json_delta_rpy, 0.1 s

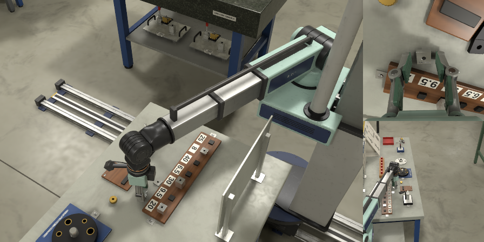R 316 719 22, 0 0 -100, 42 -91 0, 40. Base. Camera -134 1178 1057, 36 -56 -74, -84 -54 -1

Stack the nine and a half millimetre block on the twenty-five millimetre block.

{}
